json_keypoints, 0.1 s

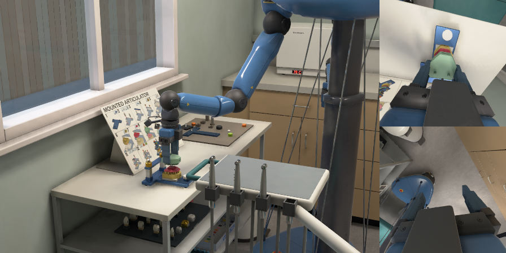R 319 -455 883, 0 0 -100, 0 -100 0, 94. L 87 743 901, 0 0 -100, -50 87 0, 58. Base. Camera -1419 1698 1563, 79 -55 -29, -57 -82 -1
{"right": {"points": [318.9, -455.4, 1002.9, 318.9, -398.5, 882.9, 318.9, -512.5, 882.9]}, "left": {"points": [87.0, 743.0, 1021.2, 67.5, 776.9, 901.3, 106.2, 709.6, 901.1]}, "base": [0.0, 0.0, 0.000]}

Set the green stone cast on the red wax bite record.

{"right": {"points": [319.0, -455.6, 1002.8, 319.0, -398.6, 882.8, 319.0, -512.6, 882.8]}, "left": {"points": [84.6, 742.8, 1012.2, 66.2, 773.0, 892.1, 103.8, 712.1, 892.4]}, "base": [0.0, 0.1, 0.000]}
